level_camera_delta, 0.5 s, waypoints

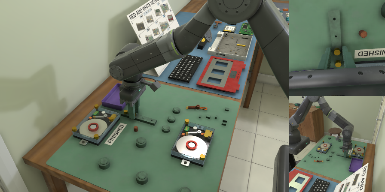R -47 592 707, 0 100 0, -41 0 -91, 25. Base. Camera 616, -1 59 81, 100 2 0

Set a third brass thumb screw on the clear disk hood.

R499496500500498501475 B499500500
